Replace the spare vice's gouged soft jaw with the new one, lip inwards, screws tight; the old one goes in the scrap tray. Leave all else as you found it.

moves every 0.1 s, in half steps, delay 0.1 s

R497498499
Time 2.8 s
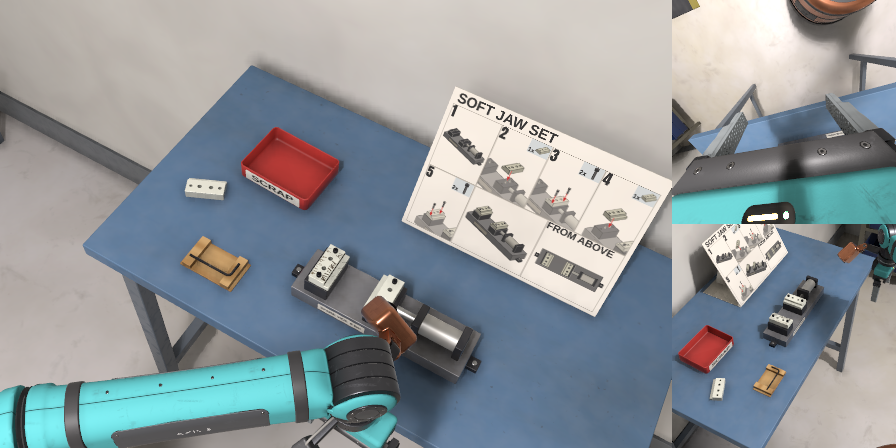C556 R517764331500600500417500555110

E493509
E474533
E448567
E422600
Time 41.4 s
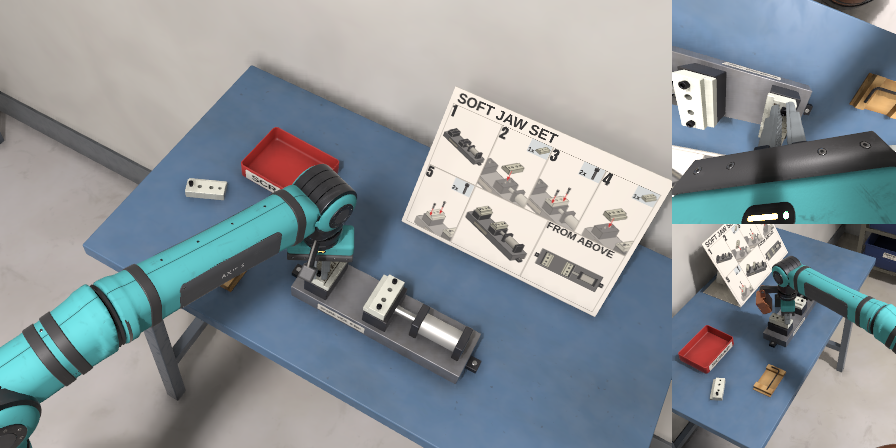C556 R507790414500600499400500502008

R496476498
R496454500
R494440504
R476440524500502500500
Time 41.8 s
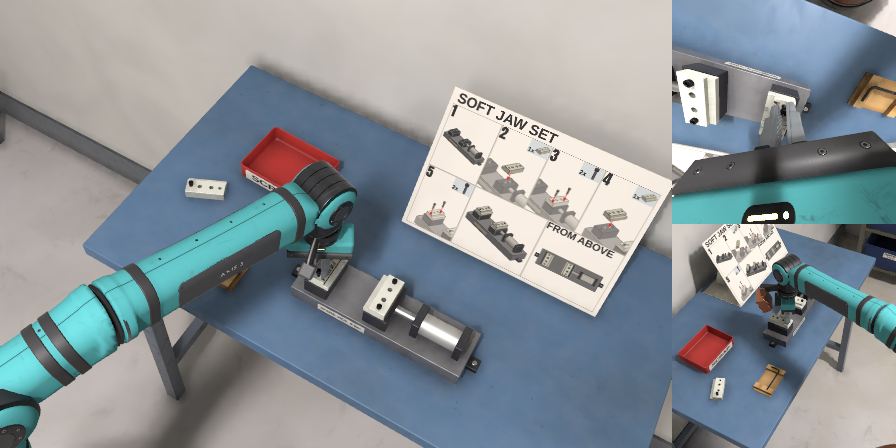C556 R507786414500600500400500502008

R455452551500504500500
R432468577500508500500
R417480594500510500500
R410490604500512500500
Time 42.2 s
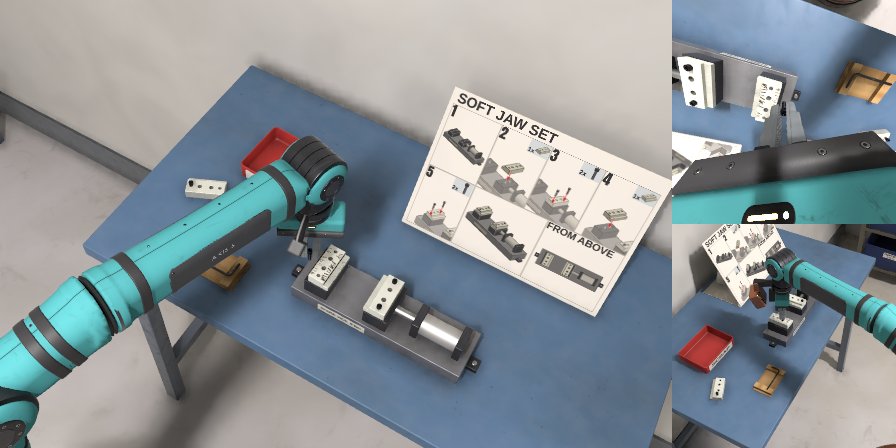C556 R500779423500600499400501505008

R406494607502512500500
R406500609502512502500
R405502607502514502500
R407506607502514502500
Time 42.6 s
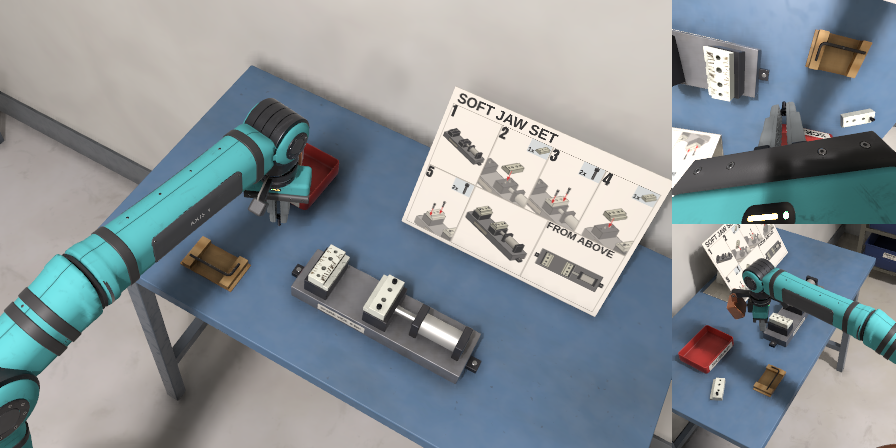C556 R484778441501600499401501511008

R407510607502514500500
R407518607502512500500
R408528605500512500500
R415542597500512502500
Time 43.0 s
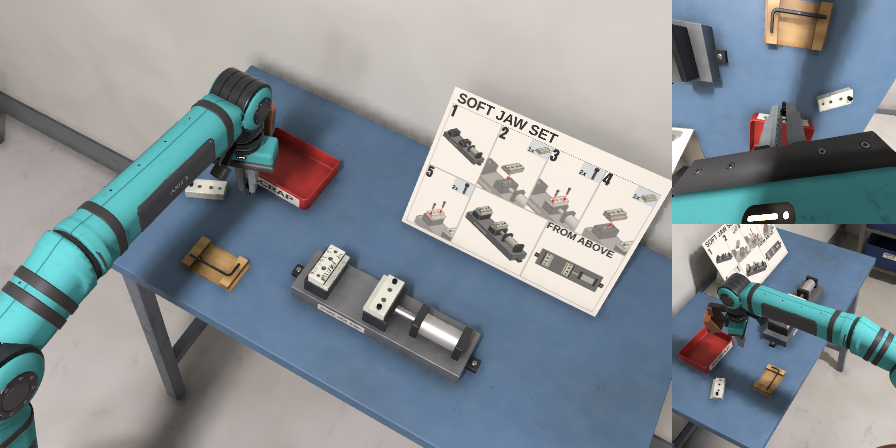C556 R469781459501600499402501519008

R424560587500512502500
R443572564502510502500
R463576542502508500500
R480560520502506500500
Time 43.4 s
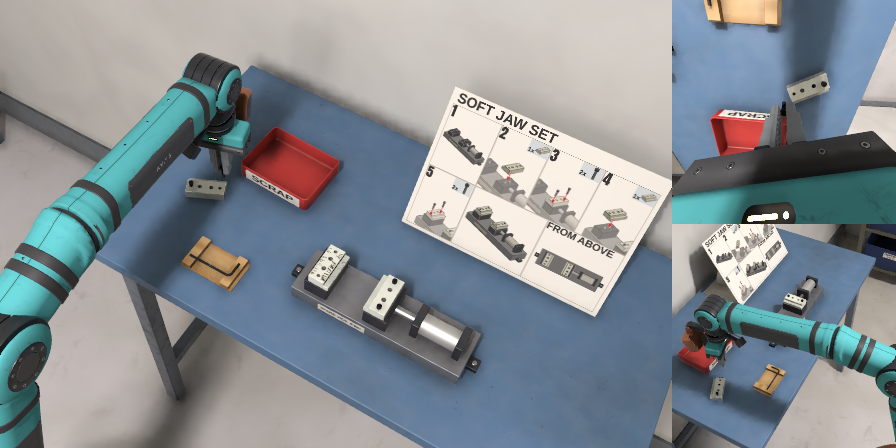C556 R457791473500600499403500525008

R491542506
R498522501
R499510498
hold
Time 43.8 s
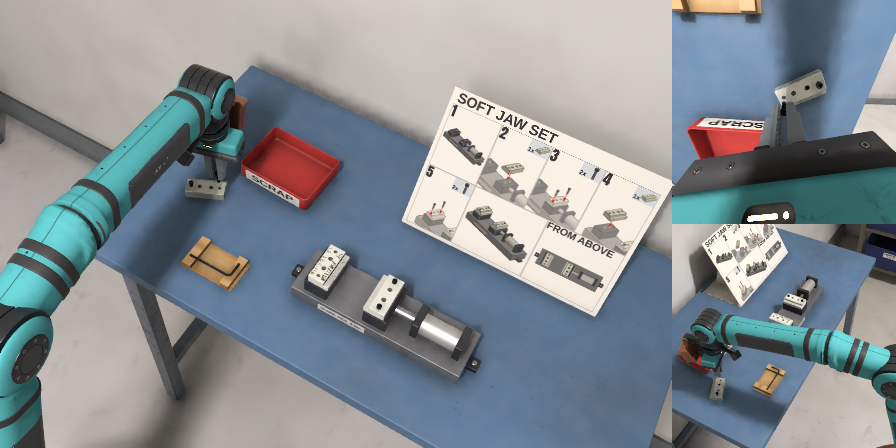C556 R456798475500600500404501527008

hold
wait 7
R503498497
hold
hold
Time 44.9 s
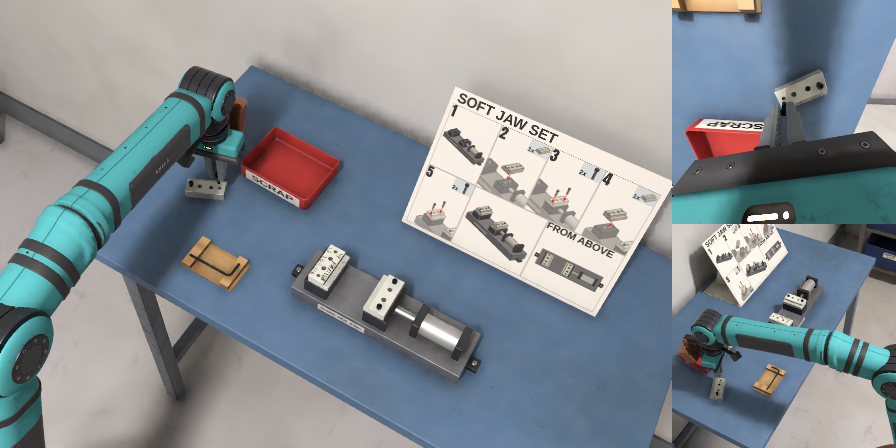C556 R456798475500600500404501527008

hold
hold
R499504498
R499512498
R499522498501500502500
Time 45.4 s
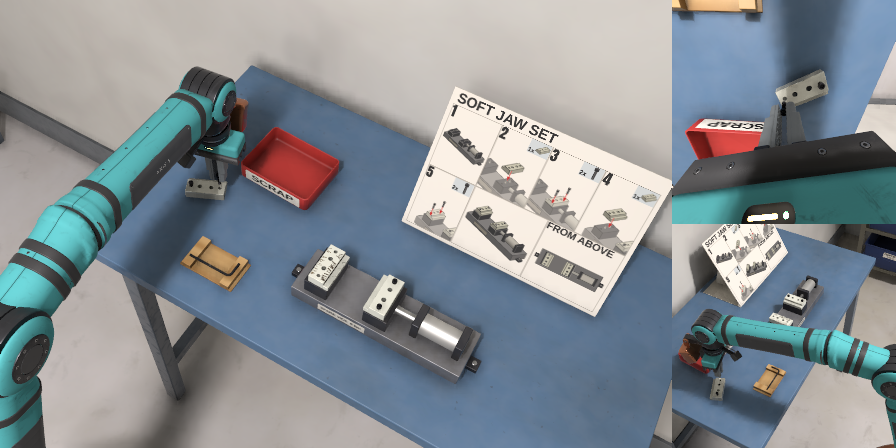C556 R456799475500600500404501527008

R501528498
R501530498
R499532498
R499526498
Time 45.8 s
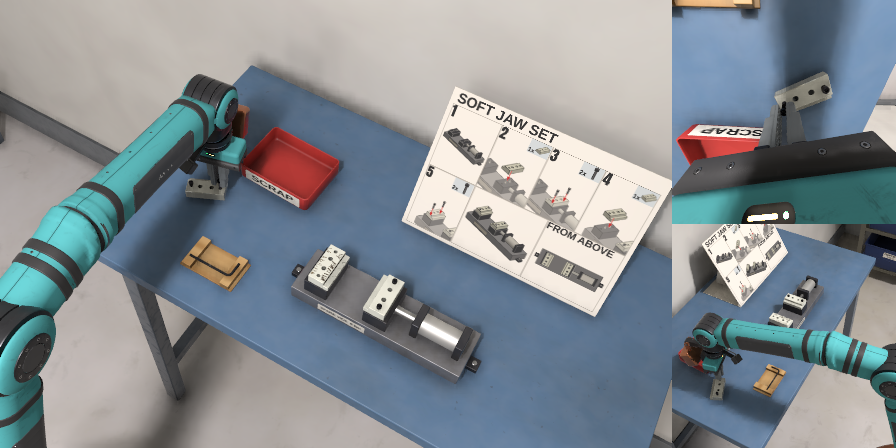C556 R456805475500600500404500527008

R499520498
R499510498
hold
hold
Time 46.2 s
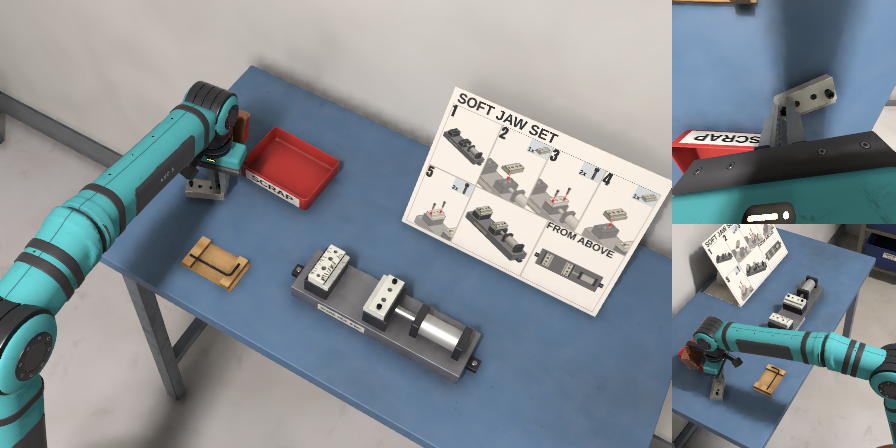C556 R456807475500600500404500527008

hold
R499498498500500500540
R499498498500500500540
R499498498500500500536
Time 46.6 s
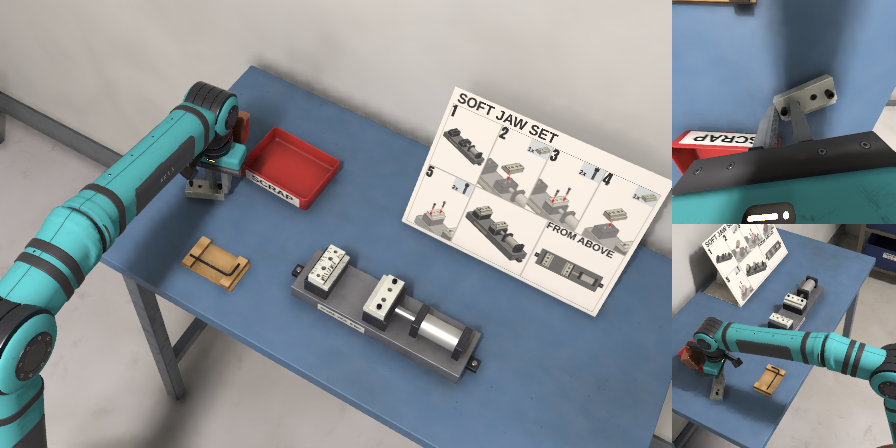C556 R456808475500600500404500527040

hold
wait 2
R501496498
R501488498
R501478498
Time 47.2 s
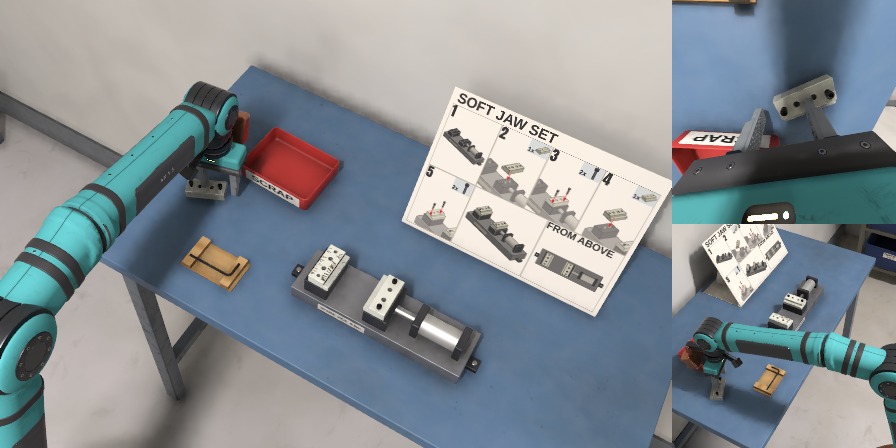C556 R456807475500600500404500527054

R499462498
R501448498500502500500
R508430491500504500500
R517418480500506500500
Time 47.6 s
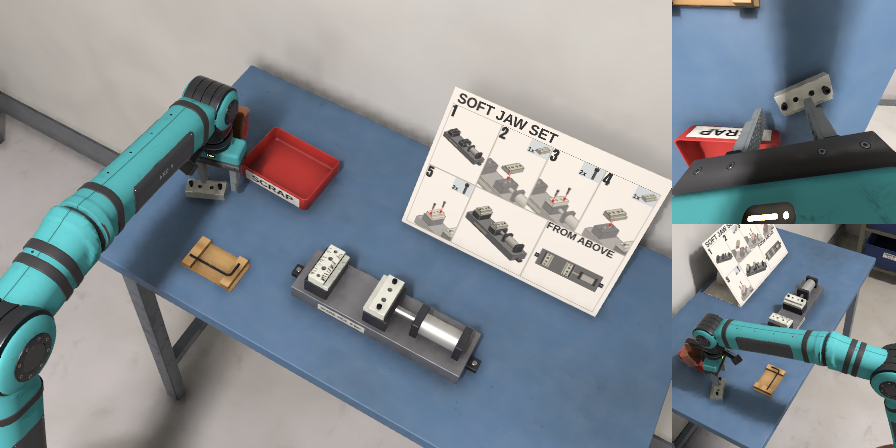C556 R456801475500600500404500528054

R538414458500508500500
R558420436500508500500
R578436421502510499500
R588454410500512500500
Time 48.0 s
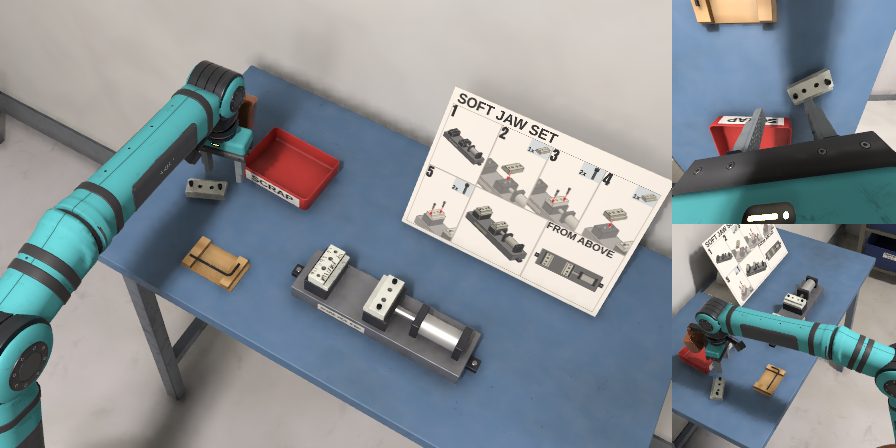C556 R463788468500600500405500532054

R594470406500512500500
R596478401499512498500
R596486400499512498500
R596490401499512498500
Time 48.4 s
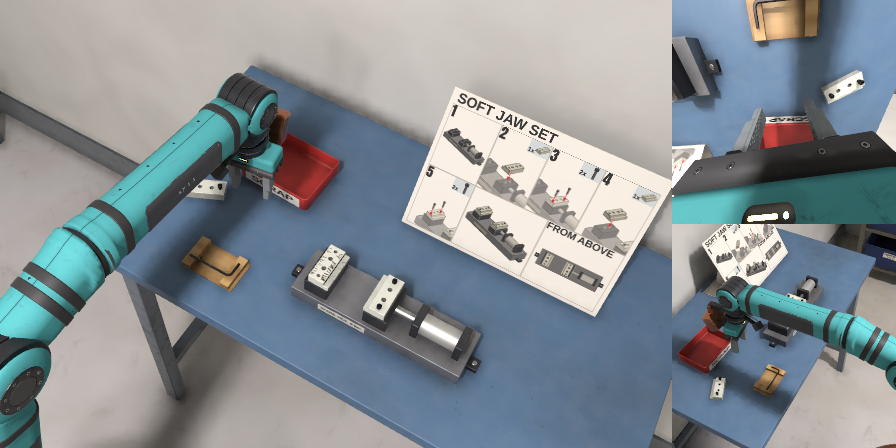C556 R479783453499600501408499538054

R597494402499512498500
R596496402499512498500
R594500403499512498500
R590504407500510500500
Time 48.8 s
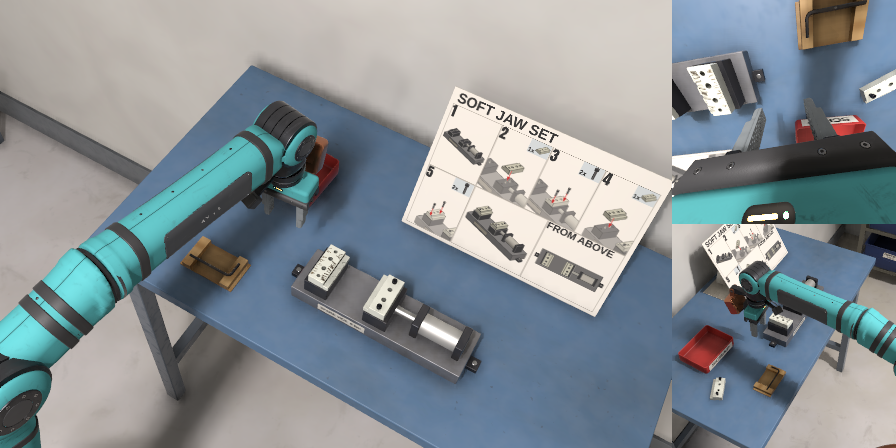C556 R495783436500600501411500545054

R580506419500510500500
R565510431
R546512452497504499500
R526512469
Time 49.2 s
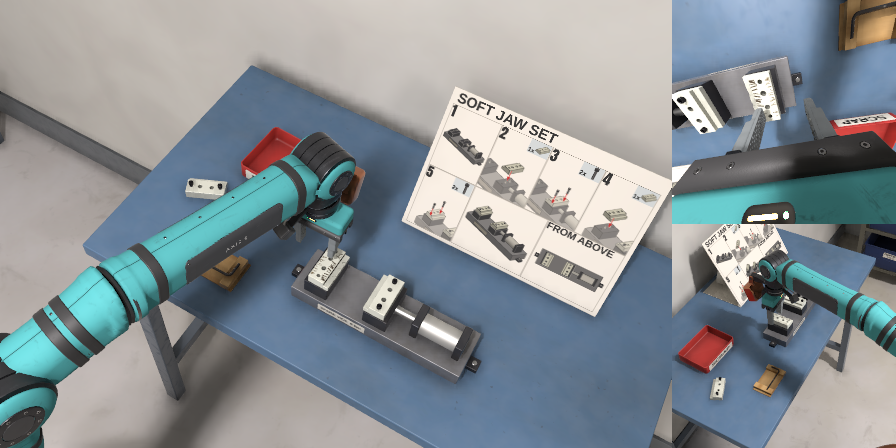C556 R508784423499600501413499549054

R513508486499502498500
hold
hold
R499498498
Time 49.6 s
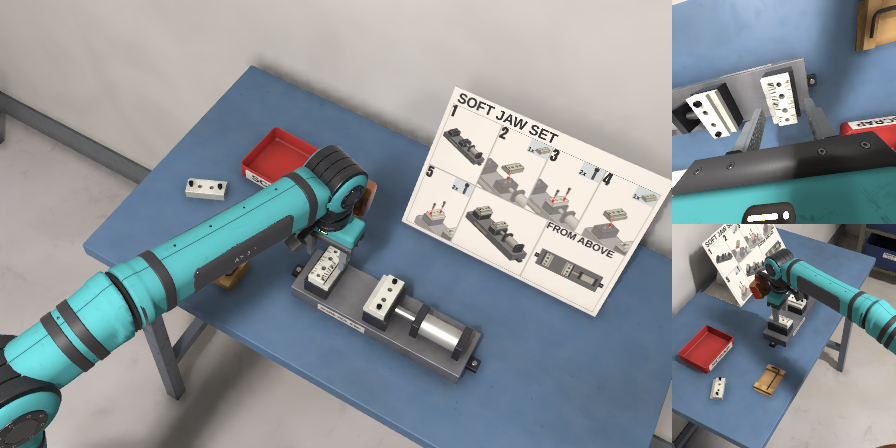C556 R511786421500600500414500550054

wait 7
R496498500
hold
hold
hold
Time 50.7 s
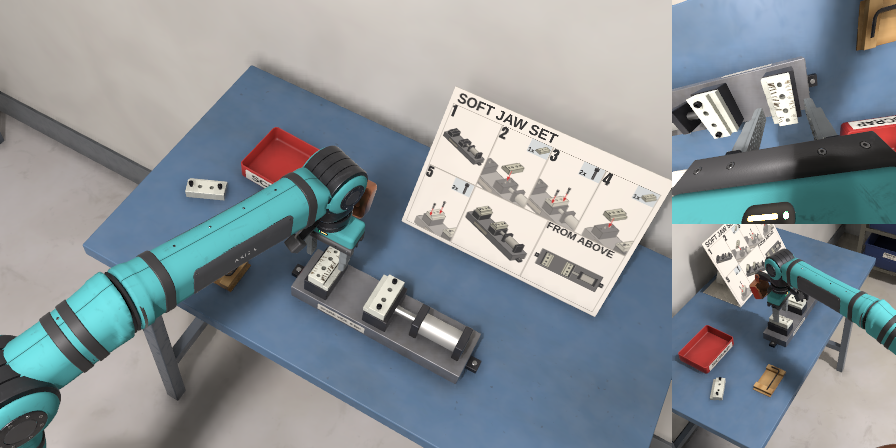C556 R511786421500600500414500550054

R497502499
R496510500
R497522502
R498530501
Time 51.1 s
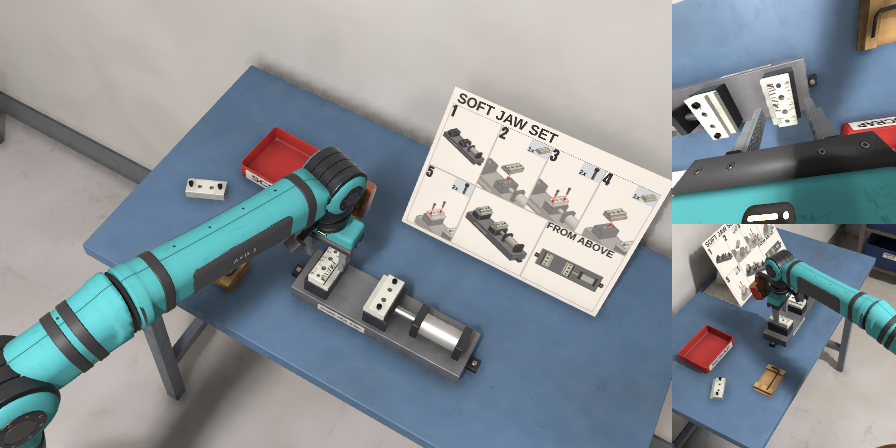C556 R510788421500600500414500550054

R497528499
R497522499
R497510499499500498500
R497504499
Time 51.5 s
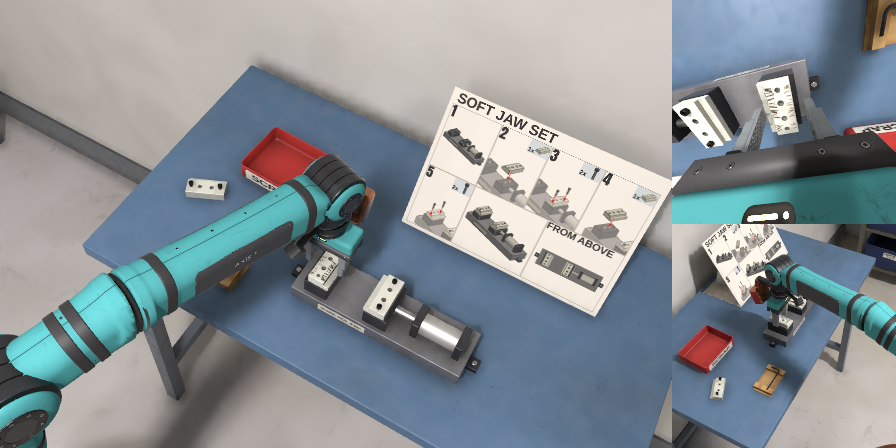C556 R510792421500600500414500550054

hold
hold
hold
R497498499500500500460
R497498499500500500460
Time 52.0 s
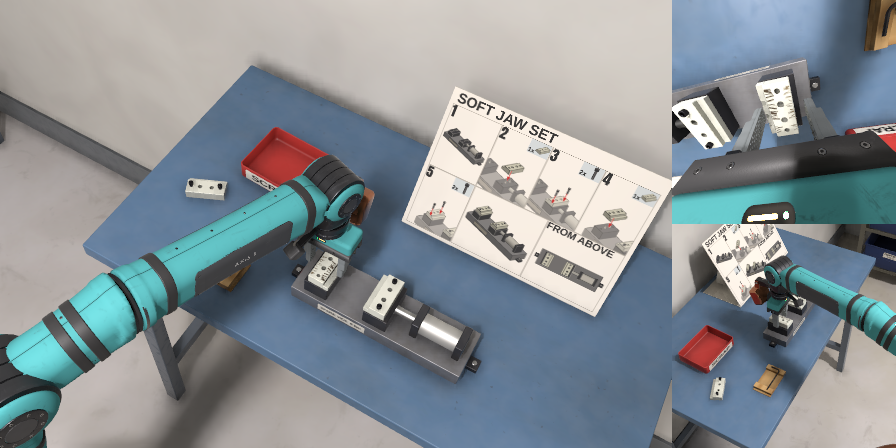C556 R510792421500600500414501550044

R497498499500500500460
R496498500500500500469
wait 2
R496492500
R496484500
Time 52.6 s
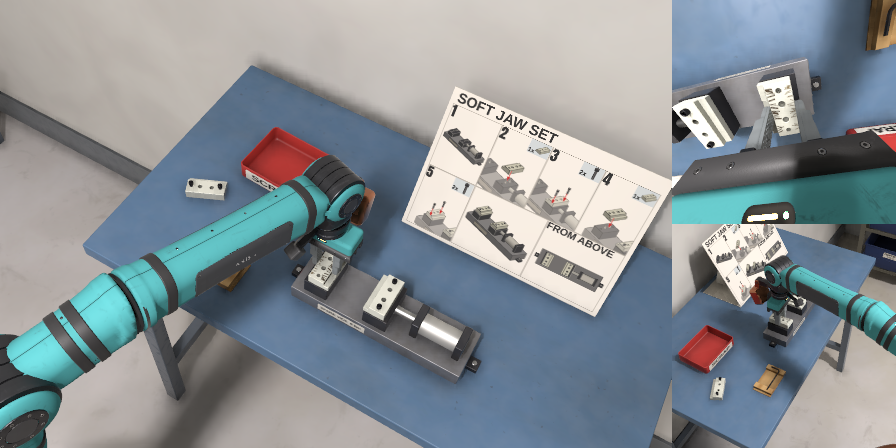C556 R511792421501600500414501550031

R494470501
R492458507501502502500
R486454524501506502500
R480460553501512502500
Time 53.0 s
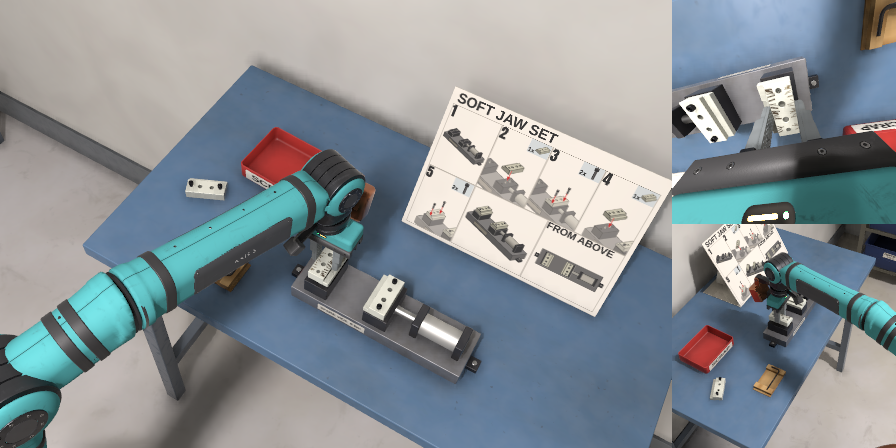C556 R510787422500600500414500551031

R471474585500518500500
R464482612500524500500
R458488626500528500500
R456494635500530500500
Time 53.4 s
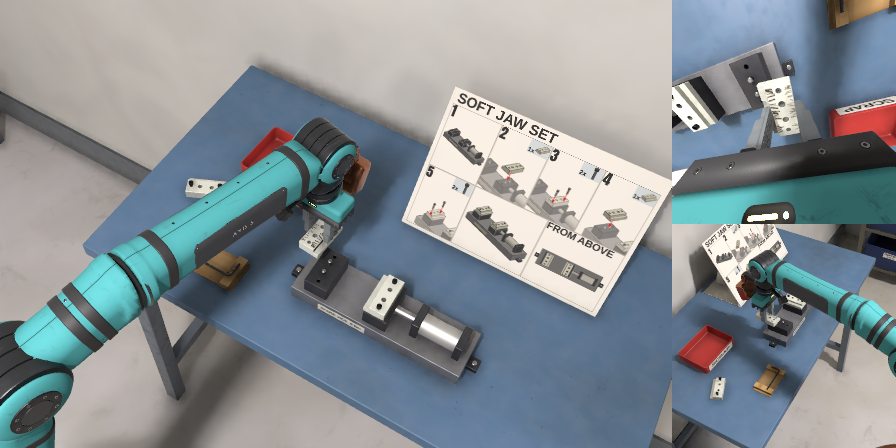C556 R505784438500600499421500561031

R456496636502532499500
R454500637502534499500
R455502636503536500500
R454506637501536501500
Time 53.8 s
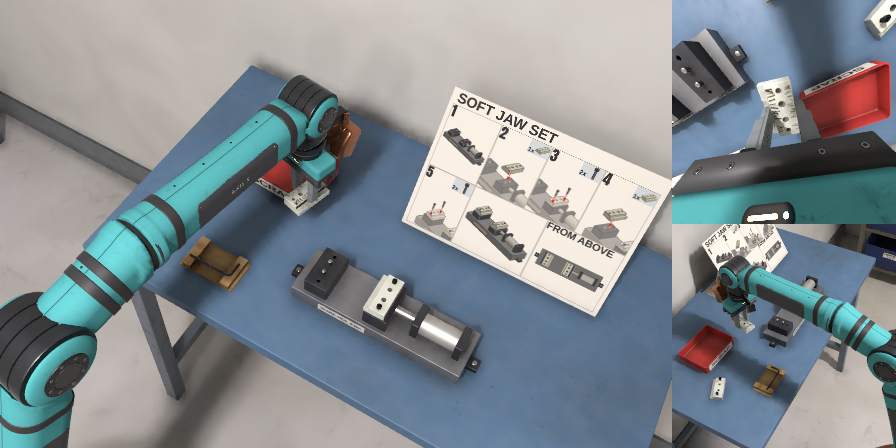C556 R498784461501600499434501576031

R457512635502534501500
R458522632502532501500
R463534616500528500500
R467546593500524500500
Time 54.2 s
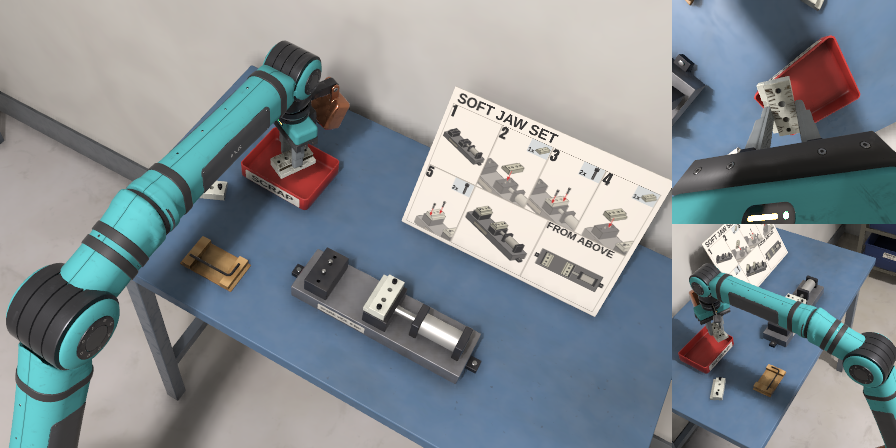C556 R491787483500600499450501587031

R478548561502518501500
R487540534503512499500
R494528513
hold
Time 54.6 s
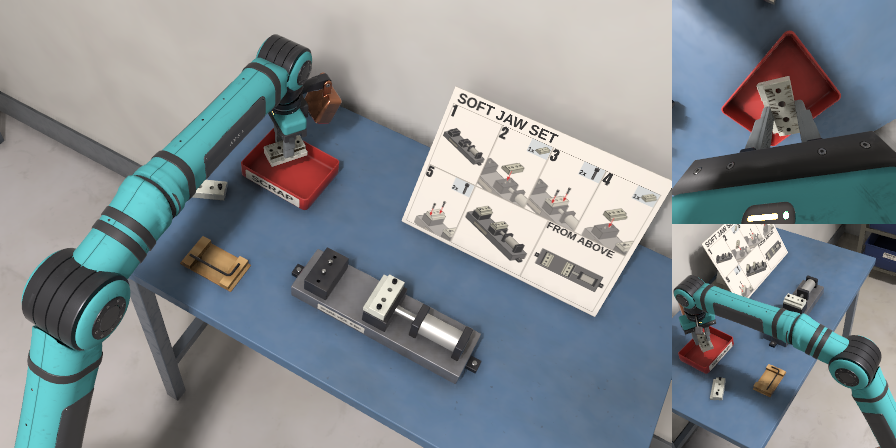C556 R488795492500600500457500590031

hold
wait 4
R502498496
hold
hold
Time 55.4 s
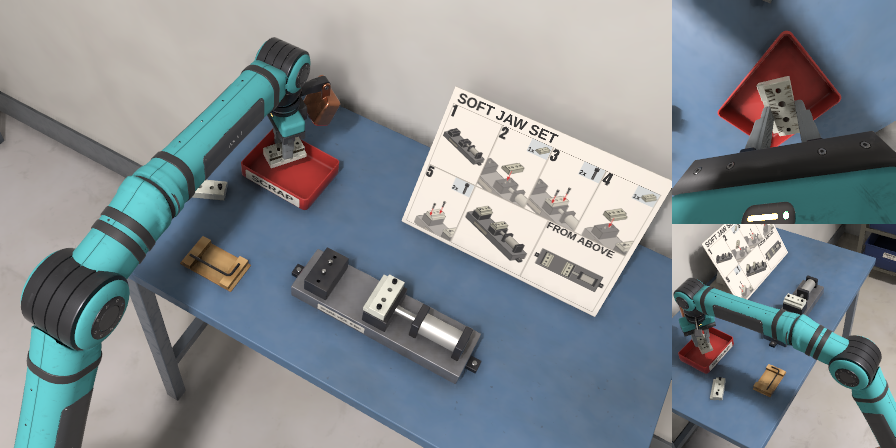C556 R488796492500600500458500591031

R501496498
hold
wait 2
R502504496
R506514496
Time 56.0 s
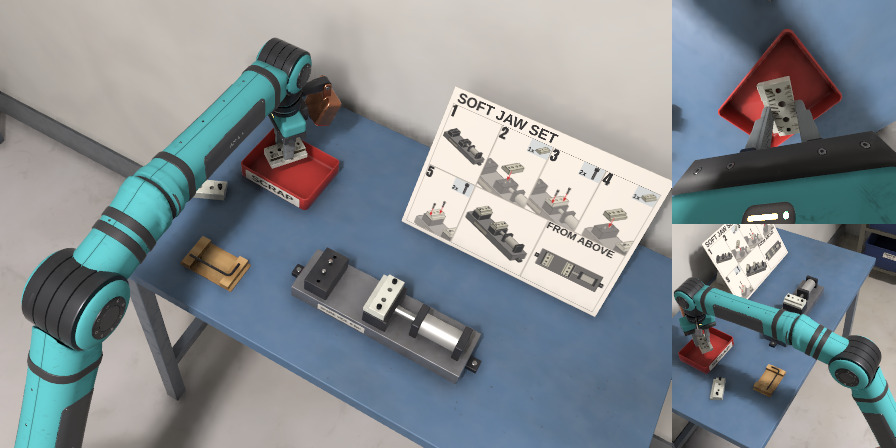C556 R489796492500600500458500591031

R511534494
R514548493499500502500
R511554494
R506550496
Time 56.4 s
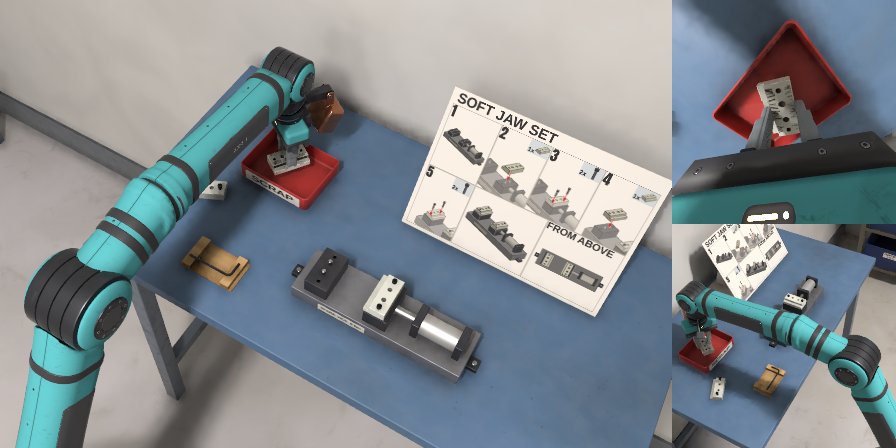C556 R491803491500600500457500590031

R502540496
R501526498
hold
R501504498
